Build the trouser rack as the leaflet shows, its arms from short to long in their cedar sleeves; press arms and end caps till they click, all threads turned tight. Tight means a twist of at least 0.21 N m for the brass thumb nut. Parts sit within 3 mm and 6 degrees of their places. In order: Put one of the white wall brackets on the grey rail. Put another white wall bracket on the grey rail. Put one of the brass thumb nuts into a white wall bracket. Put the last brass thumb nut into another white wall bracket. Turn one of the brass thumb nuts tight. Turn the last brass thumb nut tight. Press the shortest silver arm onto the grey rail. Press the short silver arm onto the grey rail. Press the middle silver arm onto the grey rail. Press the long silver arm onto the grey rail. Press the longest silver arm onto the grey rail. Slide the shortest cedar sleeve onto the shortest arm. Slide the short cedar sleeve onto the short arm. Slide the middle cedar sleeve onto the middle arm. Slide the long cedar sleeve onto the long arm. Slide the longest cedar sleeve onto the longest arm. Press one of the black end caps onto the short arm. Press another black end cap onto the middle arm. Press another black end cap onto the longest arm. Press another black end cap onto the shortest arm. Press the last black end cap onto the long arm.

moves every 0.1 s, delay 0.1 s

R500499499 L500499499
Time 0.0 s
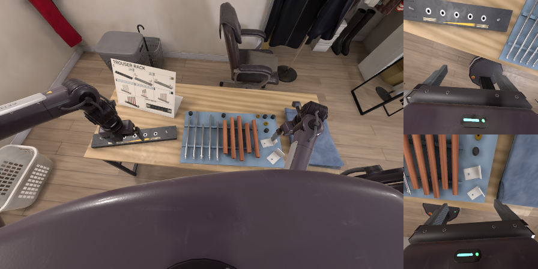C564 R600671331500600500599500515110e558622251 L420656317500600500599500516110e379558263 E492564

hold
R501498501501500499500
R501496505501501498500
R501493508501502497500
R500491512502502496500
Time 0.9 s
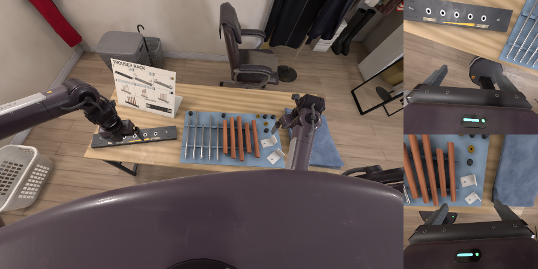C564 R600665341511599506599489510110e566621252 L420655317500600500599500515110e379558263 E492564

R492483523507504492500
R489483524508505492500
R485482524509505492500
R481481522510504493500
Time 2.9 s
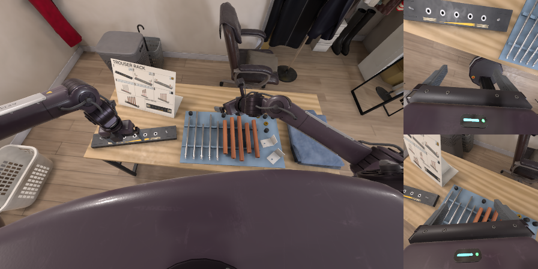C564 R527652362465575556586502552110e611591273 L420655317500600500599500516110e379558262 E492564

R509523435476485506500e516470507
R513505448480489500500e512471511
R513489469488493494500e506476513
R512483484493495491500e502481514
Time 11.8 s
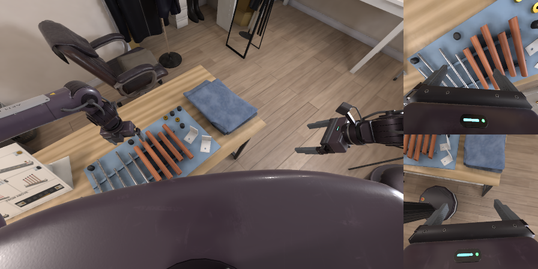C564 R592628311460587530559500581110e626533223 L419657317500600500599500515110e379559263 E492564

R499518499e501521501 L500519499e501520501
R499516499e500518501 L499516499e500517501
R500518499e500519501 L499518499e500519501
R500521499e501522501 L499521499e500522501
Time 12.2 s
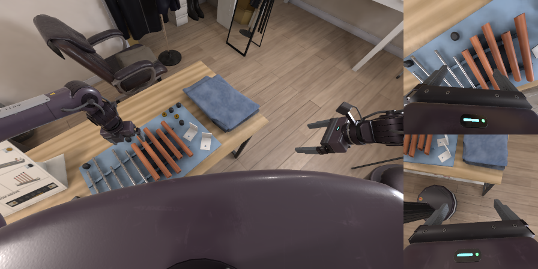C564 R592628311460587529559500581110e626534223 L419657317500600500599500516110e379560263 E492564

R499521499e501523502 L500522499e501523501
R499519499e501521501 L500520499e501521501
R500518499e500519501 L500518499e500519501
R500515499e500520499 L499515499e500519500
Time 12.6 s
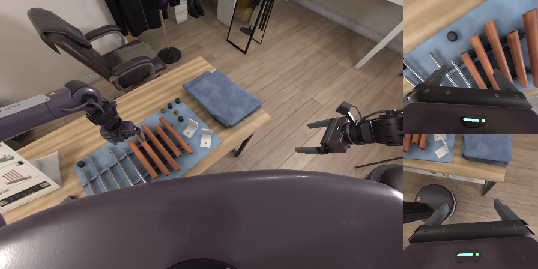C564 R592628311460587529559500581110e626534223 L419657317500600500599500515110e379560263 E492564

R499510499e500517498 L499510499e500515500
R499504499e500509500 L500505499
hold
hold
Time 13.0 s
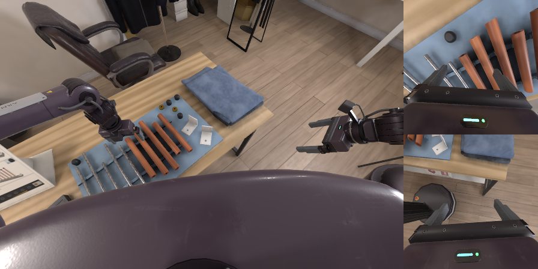C564 R592626311460587529559500581110e625533222 L419655317500600500599500516110e378558263 E492564

hold
hold
L499499499500501500500
L500496499500505500500
L501491499500510500500
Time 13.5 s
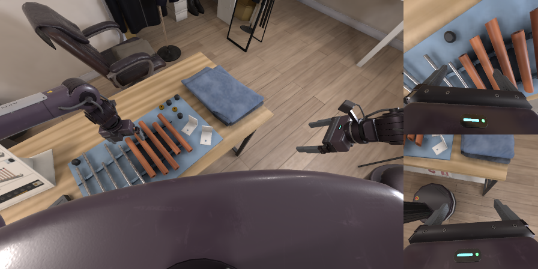C564 R592626311460587529559500581110e625533222 L419655318500600500599500515110e378558263 E492564

L503486501500520500500
L505482503500530500460
L510482505500537500460
L513484507500542500460e507490514
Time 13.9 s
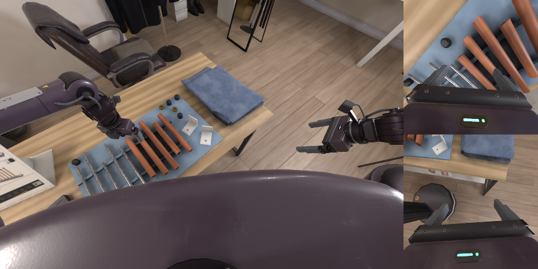C564 R592626311460587529559500581110e625533223 L421649319500600500598500478110e379555265 E492564

L516487508500544500460e508484516
L517490507500544500460e511484519
L518492507500544500460e512489518
L519493506500543500464e512493517
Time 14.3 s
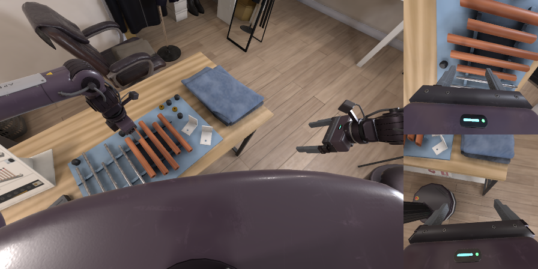C564 R592626311460587529559500581110e625533222 L428644322500600500569500427064e382550270 E492564

L520494506500543500500e513494517
Re501500502 L521496505500544500500e513494516
L522496505500544499500e514495516
L524497505500544499500e516494517
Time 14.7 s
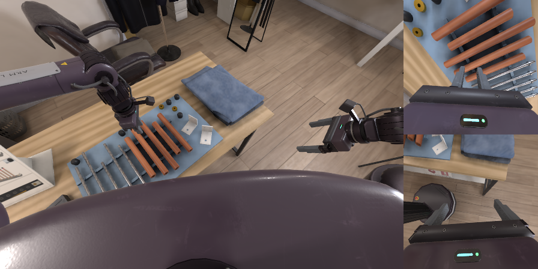C564 R592626311460587529559500581110e625533222 L438641326500600500500500400028e388547279 E492564

L525498504500544500500e518494518
L526498504501544500500e519494517
L527498504501544500500e520493517
L528499503500544500500
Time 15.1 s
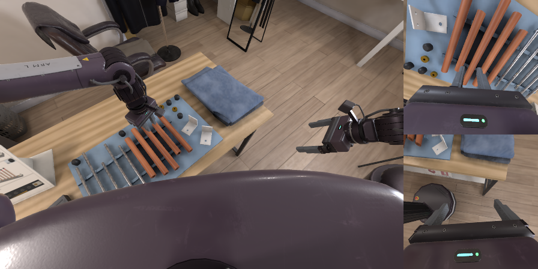C564 R592626311460587529559500581110e625532222 L449640328500600500438500422028e396543287 E492564

L530499504500544499500
L531501503500544500500
L533501504500544500500
L535501504500544499500e533493516
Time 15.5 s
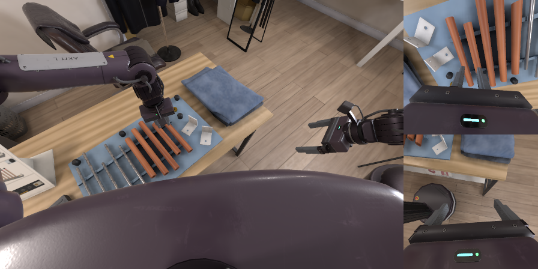C564 R592627311460587529559500581110e625533222 L461641330500600500405500470028e405543293 E492564

L536502504500544499500e536493515
L536503504500544500500e536493513
L537503504501544500500e538501512
L538505504501544499500e539503510
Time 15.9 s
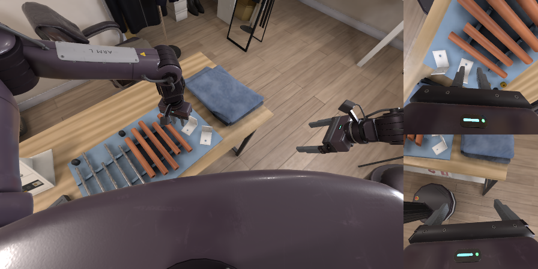C564 R592626311460587529559500581110e625533222 L477641333500600499407500537028e420539300 E492564

L539506505500544499500
L537507505500543500500
L534508505500541500500
L529510504500539499500
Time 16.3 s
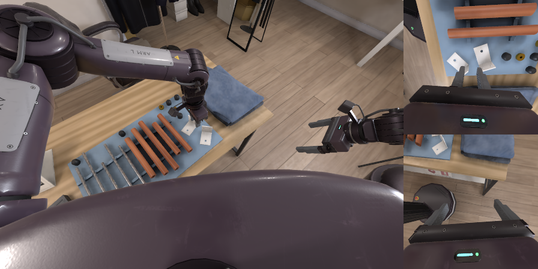C564 R592626311460587529559500581110e625533222 L494645335499600499450500587028e438539303 E492564

L520509503501533499500
L512507502501526499500
L505505501500518499500e508507500
L501504500500510500500e502509501
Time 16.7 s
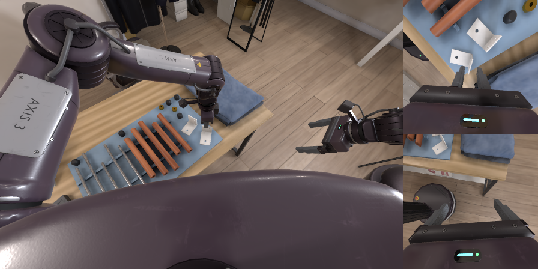C564 R592626311460587529559500581110e625533222 L504649338500600500502500600028e450540304 E492564

L499502499500504500500
hold
hold
L500499498
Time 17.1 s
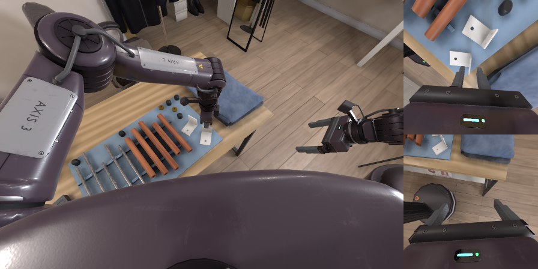C564 R592626311460587529559500581110e625533222 L504650338500600499509501600028e450542304 E492564

hold
L499499498
L499498497
hold
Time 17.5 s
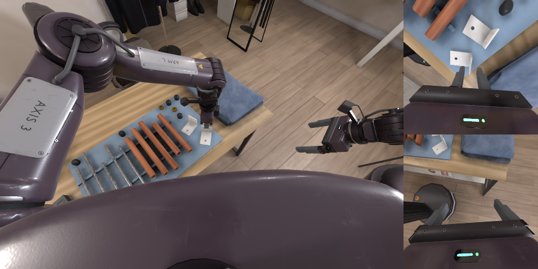C564 R592626311460587529559500581110e625533222 L504650337500600499508501600028e450542304 E492564

hold
hold
L499506499501502500500
L500514499501504500500e503514501
L500521499e504522501
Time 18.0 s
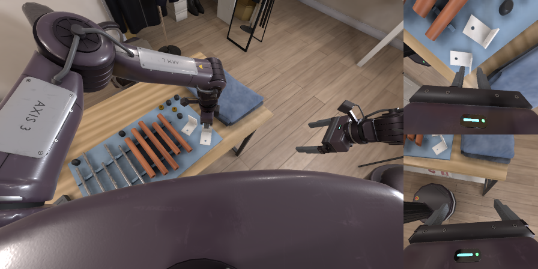C564 R592626311460587529559500581110e625533222 L504651337500600500510500600028e450542304 E492564

L500525499e506525500
L500521499e505520498
L499513498e503514499
L499506499
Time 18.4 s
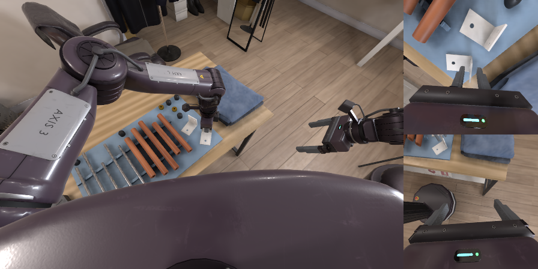C564 R592626311460587529559500581110e625533222 L505661337500600500512500599028e451551304 E492564

hold
hold
L499499499500500500472
hold
hold
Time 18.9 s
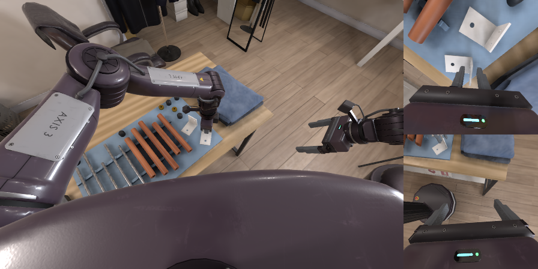C564 R592626311460587529559500581110e625533222 L505662337500600500512500599028e451553304 E492564

L499499499
hold
hold
hold
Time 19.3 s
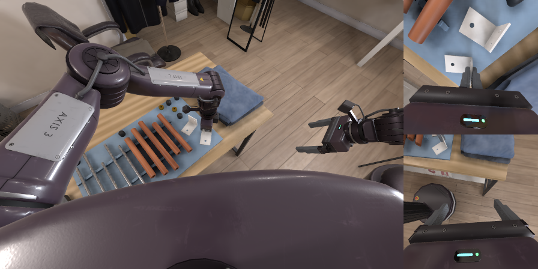C564 R592626311460587529559500581110e625533222 L505663337500600500512500599004e451553304 E492564

hold
hold
hold
L498499500
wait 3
L499492499
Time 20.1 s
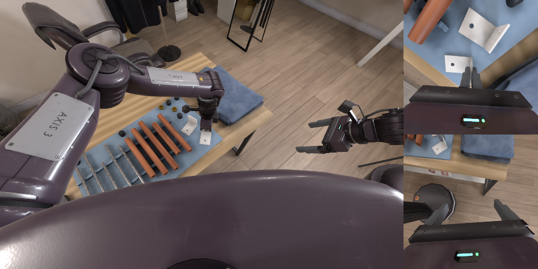C564 R592626311460587529559500581110e625533222 L505663337500600500512500599004e451553304 E492564

L499485499
L499481498500497500500
L497479497500491500500
L491478496500480500500
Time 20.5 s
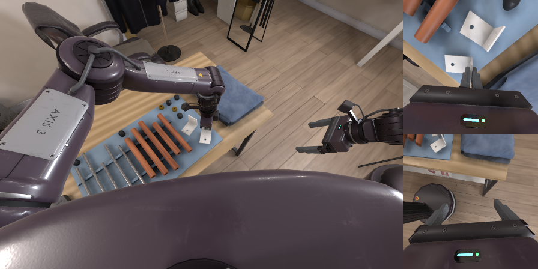C564 R592626311460587529559500581110e625533222 L504658337500600500510500600004e449549304 E492564

L483479494500470500500
R499499499 L473482490500463500500
L466485486500460500500
L461489483500458500500
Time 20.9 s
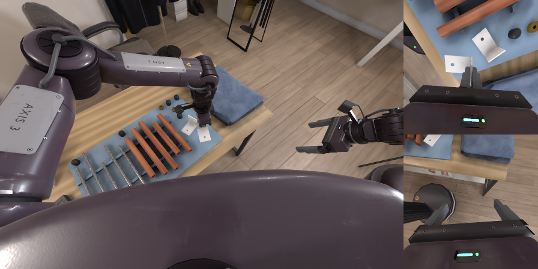C564 R592626311460587529559500581110e624533222 L497649335500600501468499595004e438547304 E492564

L457492480500457500500
L456495478499458500500
L455497477499458500500
L454498475500458500500e456502480
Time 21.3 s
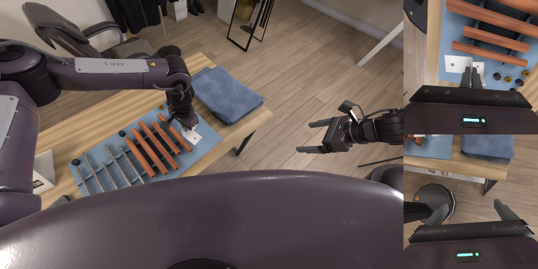C564 R592626311460587529559500581110e625533222 L477645325500600500413500550004e412550297 E492564

L454498474500458500500e459493478
L454499474500457500500e460493474
L455500473499457500500e459499469
L454501471499458500500e461505464
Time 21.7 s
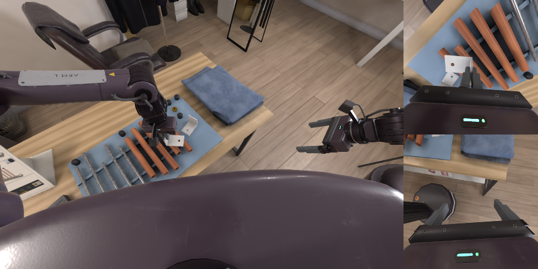C564 R592626311460587529559500581110e625533222 L460645315500600501400500494004e398548288 E492564

L455501471500458500500e462505459
L456501471500458500500e465501456
L456501471500458500500
L457500471500458500500
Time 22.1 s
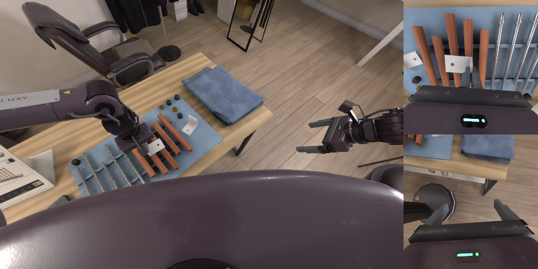C564 R592626311460587529559500581110e625533222 L440646303500600500424500435004e381549269 E492564

L458500471499458500500
L459500471500458500500
L459500471500458500500
L460500471500458500500
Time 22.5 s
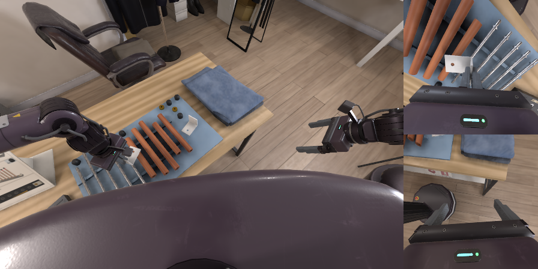C564 R592626311460587529559500581110e626533223 L420646288500600500487500401004e370550237 E492564

L461499472500459500500
L462499473500458500500
L463498473500458500500
L464498474500458500500e510498454
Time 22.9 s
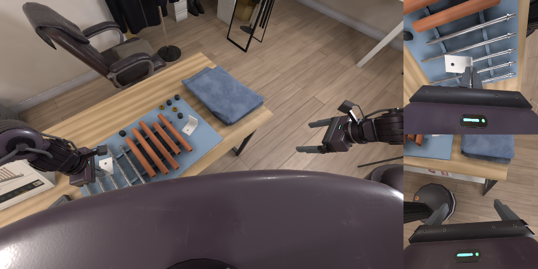C564 R592626312460587529559500581110e626533223 L405646278500600500543500410004e370549219 E492564

L465498475500458500500e512499457
L465497476500458500500e514501463
L467497478500459500500e513499469
L469498479499459500500e511500475
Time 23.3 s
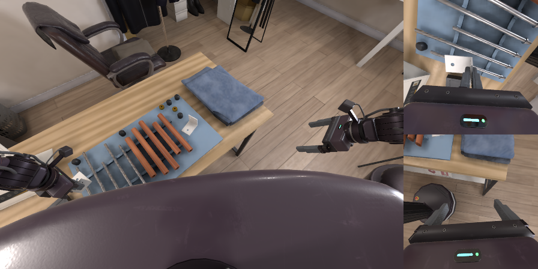C564 R592626312460587529559500581110e626533223 L387645265501600500592500462004e377548196 E492564

L470498481500458501500e511500480
L472499483500458501500e510503482
L475500484500459500500e508503487
L479502487500460500500e506503490
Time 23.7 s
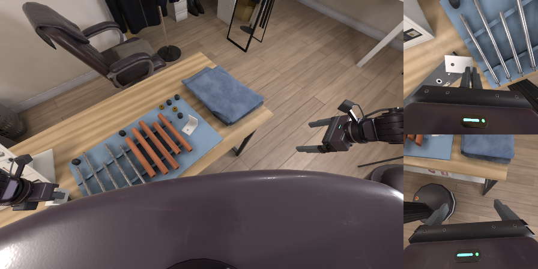C564 R592626312460587529559500581110e626533223 L375645257500600500597500525004e382549189 E492564

L483505491500463500500e503504496
L489507495500470501500e501504499
L494508497500477501500
L497507498500484500500
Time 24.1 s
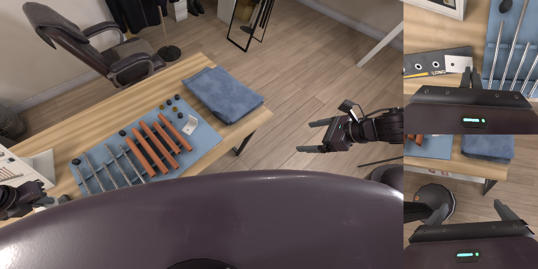C564 R592626312460587529559500581110e626533223 L368648254500600500572500570004e383550188 E492564

L499505499500490500500
hold
hold
hold
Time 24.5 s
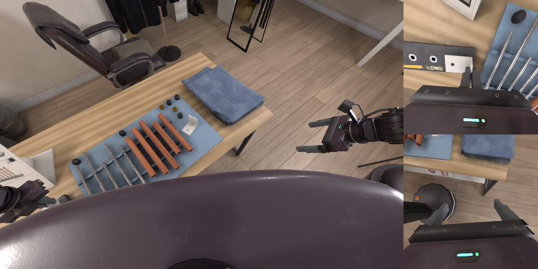C564 R592626312460587529559500581110e626533223 L368650254500600500562500578004e382550188 E492564

L500499499500500500500
hold
L501501498
L501504498
L502505498
L502504499
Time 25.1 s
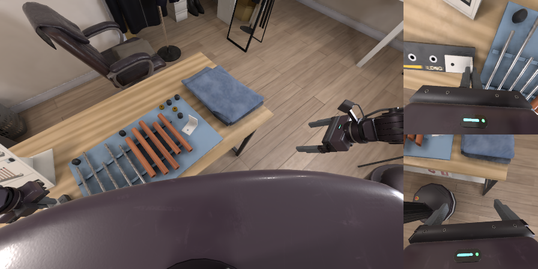C564 R592626312460587529559500581110e626533223 L368651253500600500562500578004e382550188 E492564

L501504499
L500504499
L500505499
L500504499
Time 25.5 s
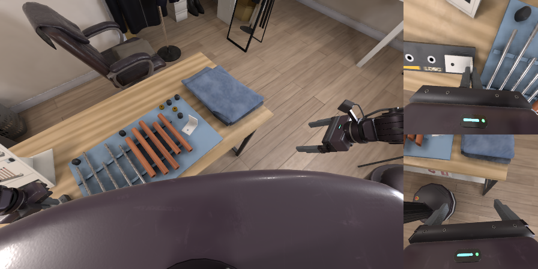C564 R592626312460587529559500581110e626533223 L368654253500600500562500578004e382550189 E492564

L500502499
hold
hold
hold
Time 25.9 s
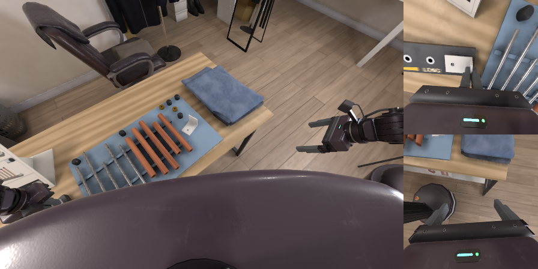C564 R592626312460587529559500581110e626533223 L368655253500600500562500578004e381550189 E492564

hold
hold
L502499500
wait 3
L501502499
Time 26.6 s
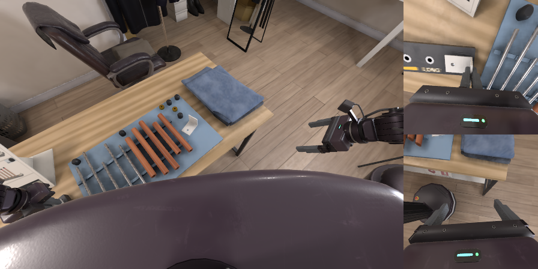C564 R592626312460587529559500581110e626533223 L368655253500600500562500578004e381550190 E492564

L501505499
L500506499
L500505499
L501504499
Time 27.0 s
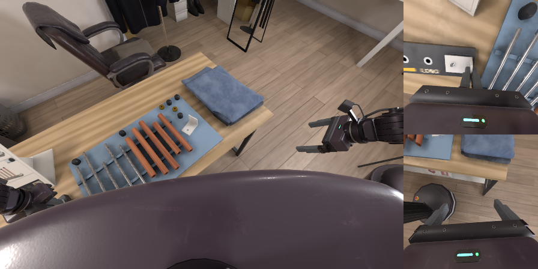C564 R592626312460587529559500581110e626533223 L369658253500600500562500578004e381550191 E492564

L501504499
hold
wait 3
L500500499500499500524
hold
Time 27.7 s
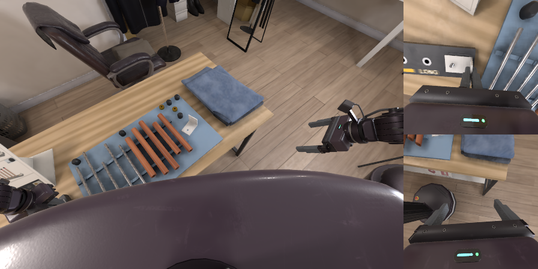C564 R592626312460587529559500581110e626533223 L368658253500600500562500578004e380550191 E492564

hold
hold
hold
hold
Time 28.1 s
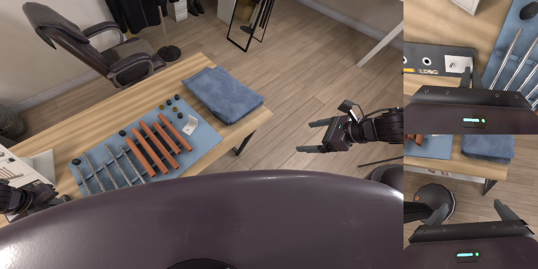C564 R592626312460587529559500581110e626533223 L369658253500600500562500579012e380550191 E492564

hold
hold
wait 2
L500493500e503504495
L501486500e504501492
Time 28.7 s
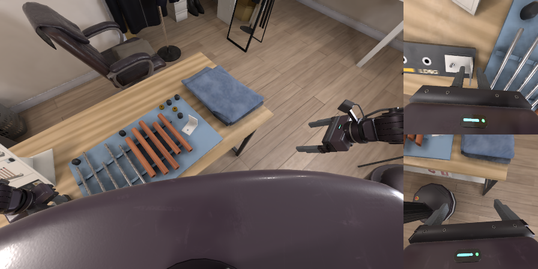C564 R592626312460587529559500581110e626533223 L369658253500600500562500579028e380550191 E492564

L501482499500502500500e504498492
L501482498500506500500e504498494
L503487502500514500500e501497497
L507493505500524500500e498497504
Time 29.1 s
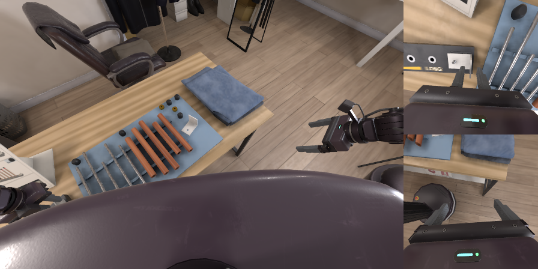C564 R592626312460587529559500581110e626533224 L369650254500600500570500571028e382550188 E492564

L513495510500534500500e496499508
L519495515500540500500
L525496518500542500500
L529497521500544500500
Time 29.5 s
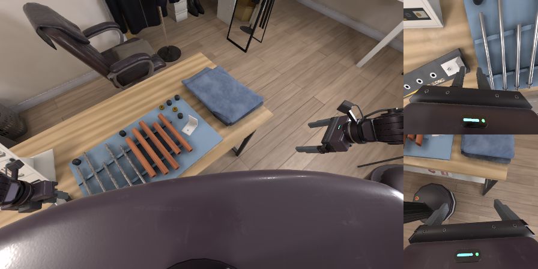C564 R592627312460587529559500581110e626533224 L377649260500600500598500521028e379549193 E492564

L531497523500544500500e488501526
L533498524500543500500e488503530
L534498525500543500500e488502536
L535498525500544500500e488500540
